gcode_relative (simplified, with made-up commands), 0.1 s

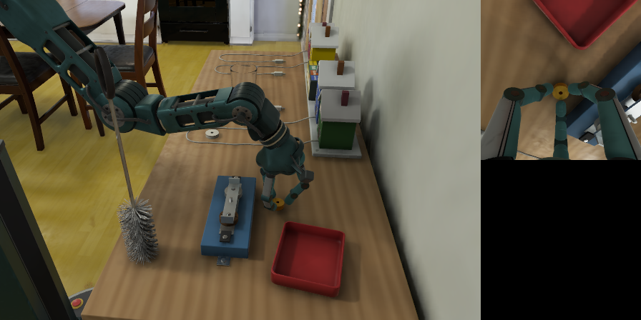R 577 -241 27, 0 0 -100, -97 24 0, 29, tips 0 -23 152, 20 11 151, -19 11 151. Base. Camera 359 -867 584, 17 81 -57, 98 -22 -1

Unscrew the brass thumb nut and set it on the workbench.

G91 G1 X0.1 Y0.0 Z11.4 A0.0 B0.0 C0.0 S43.5
M100 (index) 0.5 0.3 1.0
M100 (middle) -0.5 0.3 1.0
